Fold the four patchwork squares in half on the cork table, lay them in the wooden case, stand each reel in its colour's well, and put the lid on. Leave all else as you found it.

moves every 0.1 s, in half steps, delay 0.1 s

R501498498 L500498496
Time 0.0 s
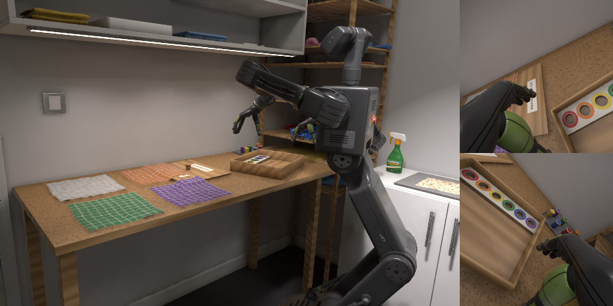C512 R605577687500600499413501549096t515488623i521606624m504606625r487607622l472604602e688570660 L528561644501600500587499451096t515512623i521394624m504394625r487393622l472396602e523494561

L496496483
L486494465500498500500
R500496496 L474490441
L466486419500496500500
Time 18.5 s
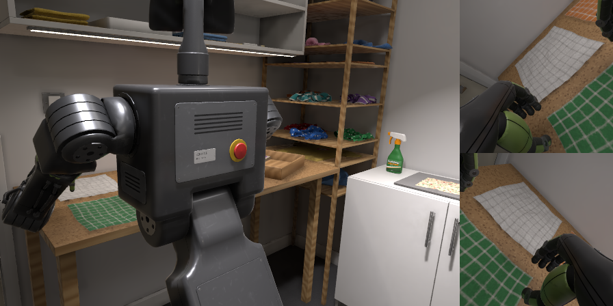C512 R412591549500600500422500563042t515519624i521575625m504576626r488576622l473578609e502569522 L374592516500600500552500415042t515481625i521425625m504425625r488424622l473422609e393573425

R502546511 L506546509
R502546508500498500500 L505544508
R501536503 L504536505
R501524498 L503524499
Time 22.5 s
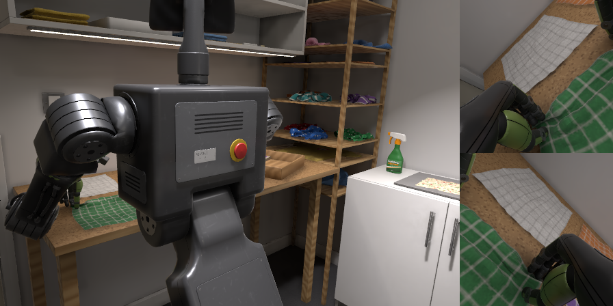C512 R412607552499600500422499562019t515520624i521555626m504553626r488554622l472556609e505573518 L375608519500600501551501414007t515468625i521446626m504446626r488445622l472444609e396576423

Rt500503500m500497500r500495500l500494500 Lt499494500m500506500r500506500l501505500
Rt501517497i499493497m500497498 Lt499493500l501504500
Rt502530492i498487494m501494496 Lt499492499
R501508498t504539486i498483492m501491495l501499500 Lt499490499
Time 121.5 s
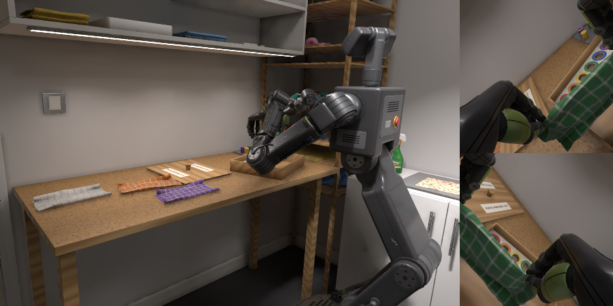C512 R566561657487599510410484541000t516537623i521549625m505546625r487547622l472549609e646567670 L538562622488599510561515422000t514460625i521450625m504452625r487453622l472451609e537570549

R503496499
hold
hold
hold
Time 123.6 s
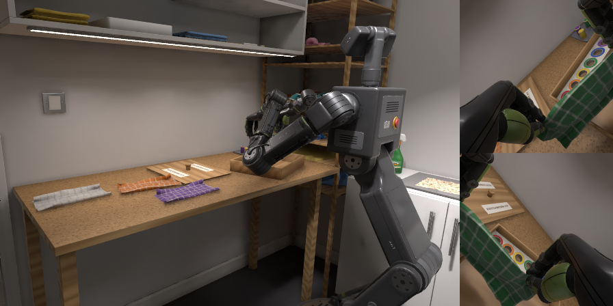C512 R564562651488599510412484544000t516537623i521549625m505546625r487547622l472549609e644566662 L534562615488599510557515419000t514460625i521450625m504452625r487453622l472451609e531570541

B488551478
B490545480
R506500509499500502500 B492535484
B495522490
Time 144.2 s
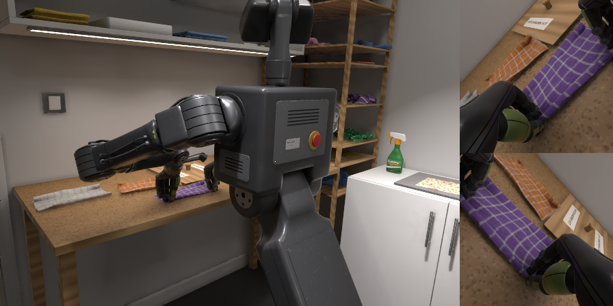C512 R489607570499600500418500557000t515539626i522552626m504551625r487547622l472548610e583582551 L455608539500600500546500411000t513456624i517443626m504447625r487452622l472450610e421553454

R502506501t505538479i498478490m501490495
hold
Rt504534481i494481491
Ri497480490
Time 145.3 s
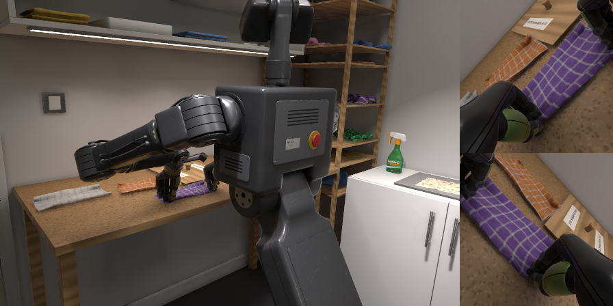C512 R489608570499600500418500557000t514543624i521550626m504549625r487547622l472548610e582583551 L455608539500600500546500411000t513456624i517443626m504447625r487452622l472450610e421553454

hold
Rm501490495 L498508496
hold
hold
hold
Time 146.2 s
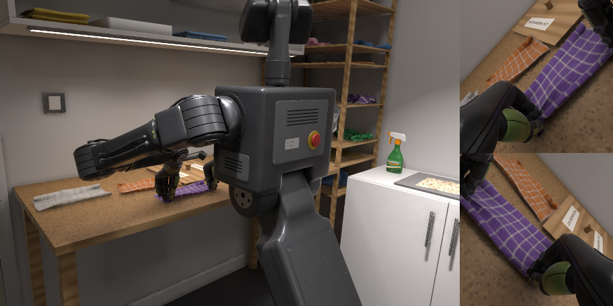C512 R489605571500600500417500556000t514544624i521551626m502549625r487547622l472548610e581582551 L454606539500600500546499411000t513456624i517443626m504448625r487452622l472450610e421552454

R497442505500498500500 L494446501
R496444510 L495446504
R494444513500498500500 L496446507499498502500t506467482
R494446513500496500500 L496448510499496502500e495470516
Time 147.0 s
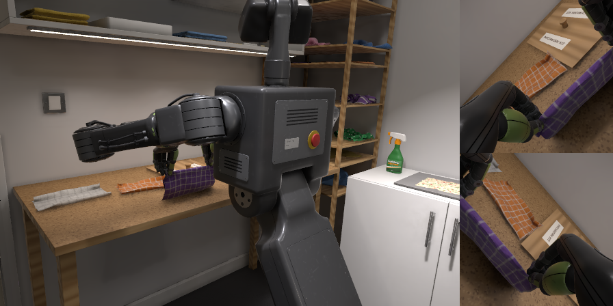C512 R486582576501600500415500553000t514544624i521551626m502549625r487547622l472548610e572574561 L452583543500600499550499413000t513456624i517443626m504448625r487452622l472450610e419541459

R501454529502494501500 L505452522502494501500
R502456534502492504500 L508456524501492503500
R500458538502492504500 L509458527502492504500
R500460540503492502500 L511458528505492503500
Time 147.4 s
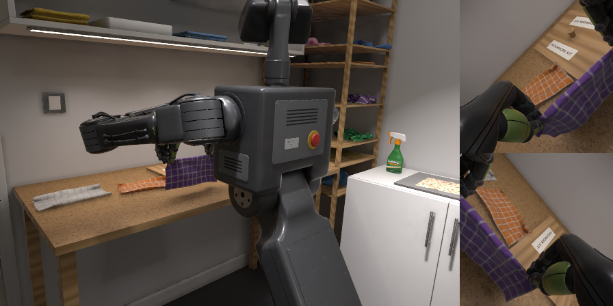C512 R485572583499600501413498549000t514544624i521551626m502549625r487547622l472548610e570568565 L453573549499600500555501416000t513456624i517443626m504448625r487452622l472450610e421536465

R502460539503492502500 L511458528503490502500
R501462536503492502500 L509460527502490504500
R502470527502494501500 L508468521
R501478517501496503500 L506476513502496501500e510482518
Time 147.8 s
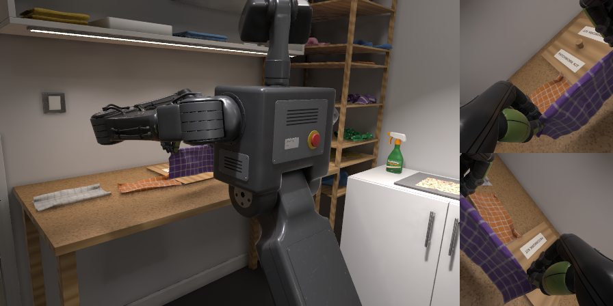C512 R485564592497600503410496543000t514544624i521551626m502549625r487547622l472548610e569563569 L455565555496600502560504420000t513456624i517443626m504448625r487452622l472450610e425532474

R500488507 L502488504
R500494500
hold
hold
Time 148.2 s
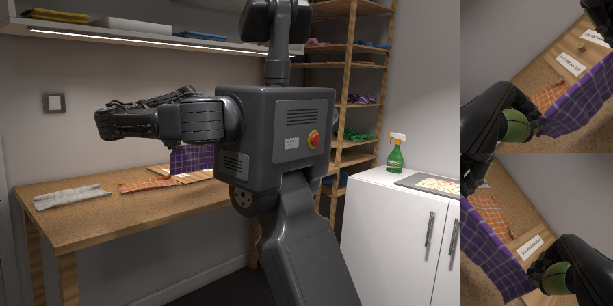C512 R485562594496600503409495542000t514544624i521551626m502549625r487547622l472548610e568561570 L456563557496600502561504421000t513456624i517443626m504448625r487452622l472450610e426530476

hold
hold
R496486510501496498500 L502486508502498501500
R493474522503492499500 L504474519502494501500
R492470528502492501500 L505468522502494501500
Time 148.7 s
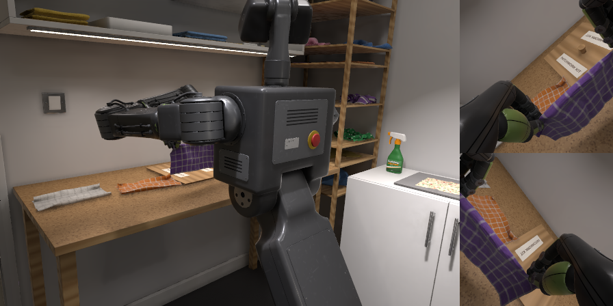C512 R485560596497600503409496540000t514544624i521551626m502549625r487547622l472548610e567560570 L456561559496600503562505422000t513456624i517443626m504448625r487452622l472450610e426529477

R493474526500492500500 L506470520502496501500
R496482514 L502480511
L502492501500498500500
R499496494
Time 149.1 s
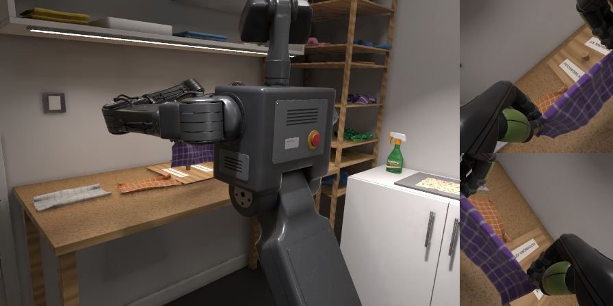C512 R484556601497600503407496536000t513544624i521551626m502549625r487547622l472548610e565555572 L457557563495600503564505423000t513456624i517443626m504448625r487452622l472450610e430526481

hold
hold
hold
B500499500
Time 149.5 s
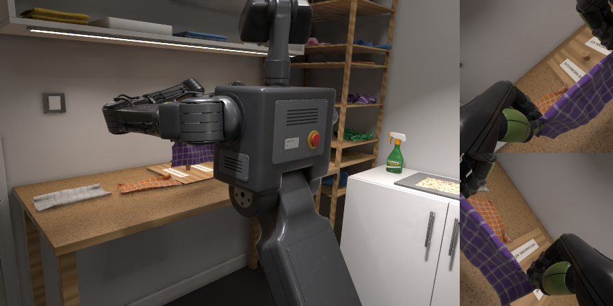C512 R484556600496600503407495536000t513544624i521551626m502549625r487547622l472548610e565555572 L457557563495600503564505424000t513456624i517443626m504448625r487452622l472450610e430526481

B500496500
B500490500
B500482500
L504498500 B501475500
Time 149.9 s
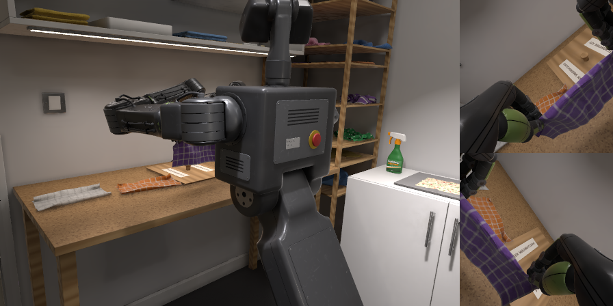C512 R485556602497600504407496536000t513544624i521551626m502549625r487547622l472548610e566555574 L458557564496600503564505424000t513456624i517443626m504448625r487452622l472450610e431526483

B501468500
B501462500
B501457501
B501452501
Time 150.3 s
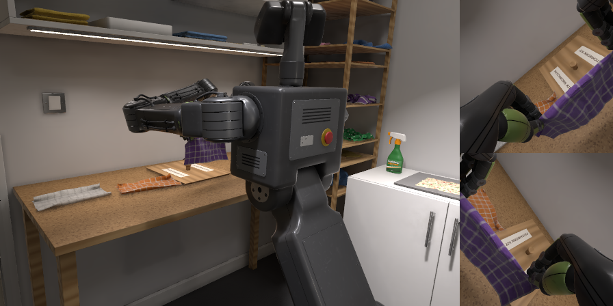C512 R497556612497600503407496537000t513544624i521551626m502549625r487547622l472548610e576555583 L470557574495600503564505424000t513456624i517443626m504448625r487452622l472450610e441526492

B501448500
B501445500
B501443501
B501440501
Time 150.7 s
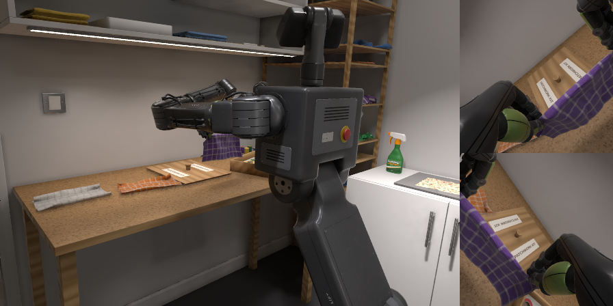C512 R514556628497600503407495536000t513544624i521551626m502549625r487547622l472548610e593555598 L487557590495600503565505424000t513456624i517443626m504448625r487452622l472450610e458526507

B502440500
B502440500
B501441501
B501442501
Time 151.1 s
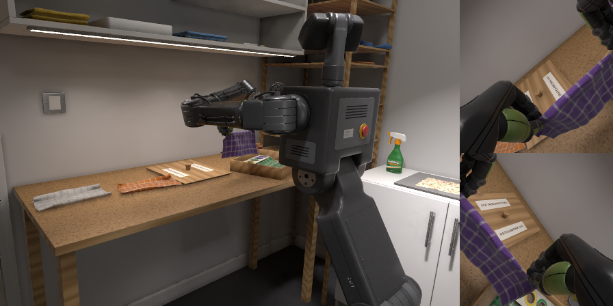C512 R534556646496600503407495536000t513544624i521551626m502549625r487547622l472548610e612555616 L507557608495600503565505424000t513456624i517443626m504448625r487452622l472450610e477526524

B501446500
B501449500
B501454500
B501459501
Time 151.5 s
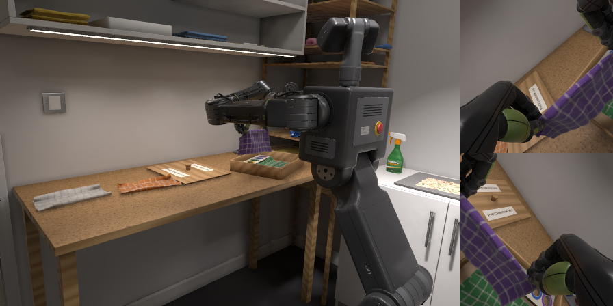C512 R551556662496600503407495536000t513544624i521551626m502549625r487547622l472548610e630555632 L524557624495600503565505424000t513456624i517443626m504448625r487452622l472450610e496526540

B501465501
B501471500
B500477500
B500484500
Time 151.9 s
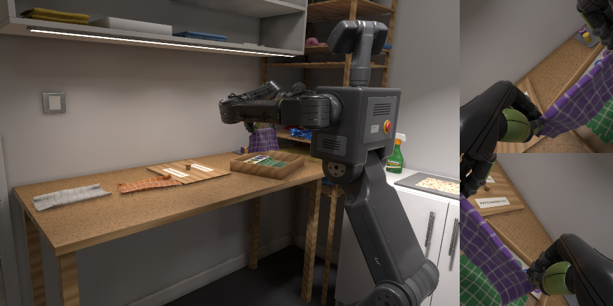C512 R562556672496600503407495536000t513544624i521551626m502549625r487547622l472548610e641555643 L535557634495600503565505424000t513456624i517443626m504448625r487452622l472450610e507526551

B500491500
hold
hold
hold
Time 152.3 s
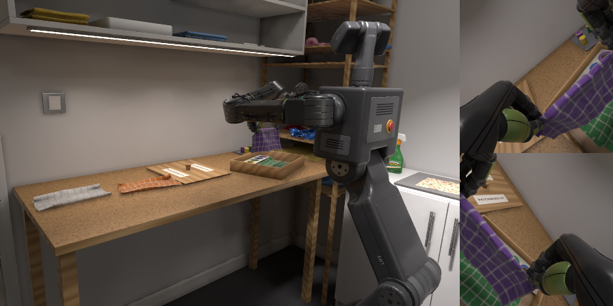C512 R564556674496600503407495536000t513544624i521551626m502549625r487547622l472548610e645555646 L537557636495600503565505424000t513456624i517443626m504448625r487452622l472450610e511526554

hold
hold
hold
hold
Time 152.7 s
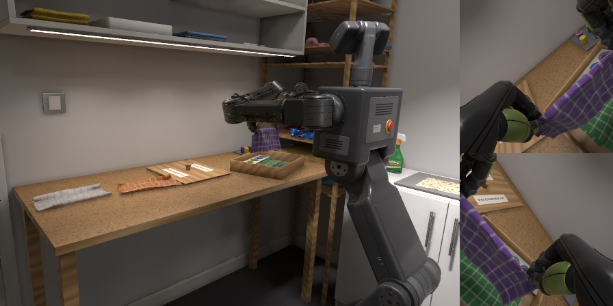C512 R564556674496600503407495536000t513544624i521551626m502549625r487547622l472548610e645555646 L537557636495600503565505424000t513456624i517443626m504448625r487452622l472450610e511526554

hold
hold
hold
R498498511500498500500 L501498510500498500500
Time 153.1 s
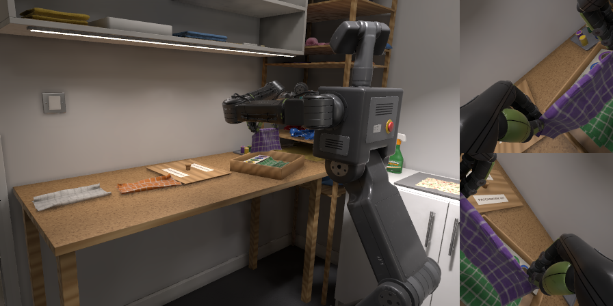C512 R564556674496600503407495536000t513544624i521551626m502549625r487547622l472548610e645555646 L537557636495600503565505424000t513456624i517443626m504448625r487452622l472450610e511526554

R496500526500496500500 L501500522500496500500
R493500538500494500500 L501500536501494498500
R492500547500494500500 L500502545499492497500
R490504550498492499500 L499506547499492497500
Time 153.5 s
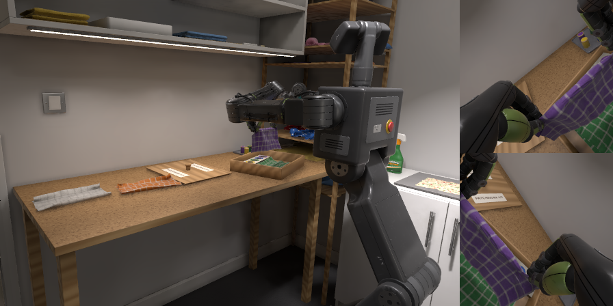C512 R563557681496600503406496533000t513544624i521551626m502549625r487547622l472548610e644553647 L537557642496600503568504426000t513456624i517443626m504448625r487452622l472450610e514526558

R488508549498492499500 L497512543501492498500
R486520541501494498500 L495524535501494498500
R488532530499496497500 L492534523499496497500
R489542517499498497500 L491542514499498497500
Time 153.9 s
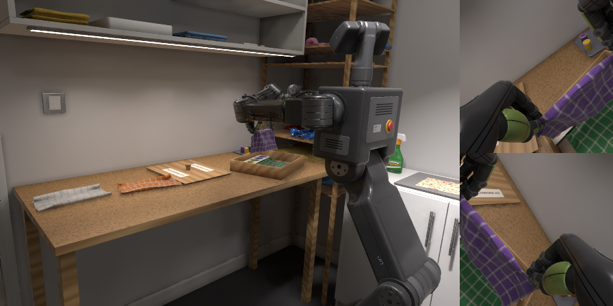C512 R560561692498600501404497528000t513545624i521551626m502549625r487547622l472548610e639549648 L537562652498600501571502430000t513456624i517443626m504448625r487452622l472450610e521526564

R491546506499500497500 L492544505499500497500
R494540501 L494536498
R496526500501500498500 L495524497
R498512496 L497510498500500500500
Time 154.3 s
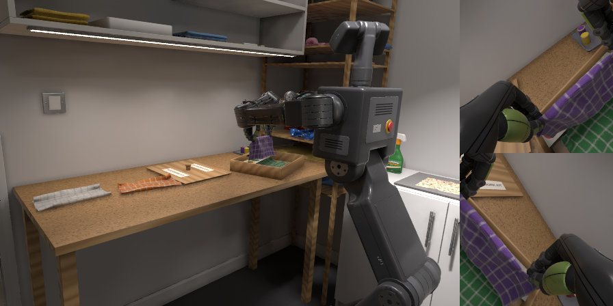C512 R559570694500600500404500528000t513545624i521551626m502549625r487547622l472548610e637551647 L535571654500600500572501430000t513456624i517443626m504448625r487452622l472450610e523531565

hold
hold
hold
hold
